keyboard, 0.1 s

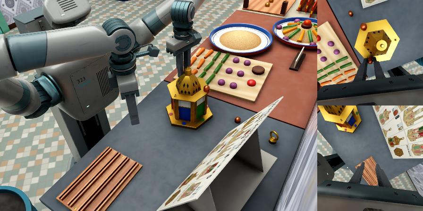R -120 553 577, 0 100 0, 23 0 -97, 42. L 51 640 893, 0 100 0, -77 0 -64, 23. Base. Camera 794, -5 67 74, 100 8 0

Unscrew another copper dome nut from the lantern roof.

L> e9 x6
